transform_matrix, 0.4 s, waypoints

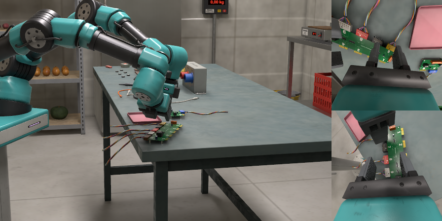R 767 -80 79, -13 78 -62, 99 8 -10, 60. L 741 14 63, -18 -11 -98, -35 93 -4, 34. Camera 1399 -1726 487, -34 92 -22, 94 35 1
right matrix: 0.032 0.991 -0.127 0.767 0.623 0.080 0.778 -0.080 0.781 -0.105 -0.615 0.079; gripper: 0.060
left matrix: -0.917 -0.353 -0.184 0.741 -0.337 0.935 -0.114 0.014 0.212 -0.042 -0.976 0.063; gripper: 0.034

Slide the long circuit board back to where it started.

right matrix: 0.033 0.991 -0.129 0.716 0.624 0.080 0.778 -0.121 0.781 -0.106 -0.615 0.134
left matrix: -0.319 -0.941 -0.112 0.770 -0.860 0.337 -0.384 -0.019 0.399 -0.026 -0.916 0.069; gripper: 0.060
